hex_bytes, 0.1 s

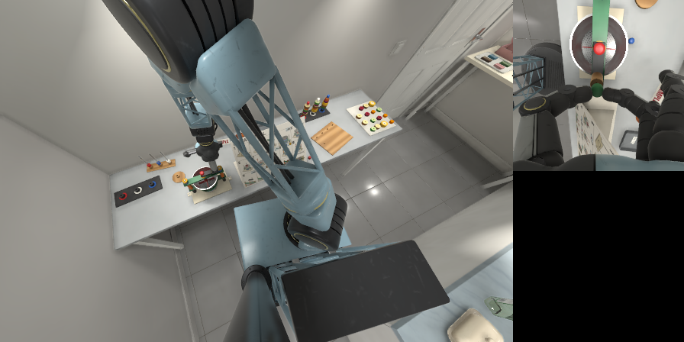R -224 752 419, -10 99 -4, -41 0 91, 14, tips 0 -21 158, 30 104 171, 0 16 160, -30 104 171. Base. Camera 982, 0 89 45, 100 0 0

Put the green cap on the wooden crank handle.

8017FF836800800800FF4800800800800800800800800800800800800800800800
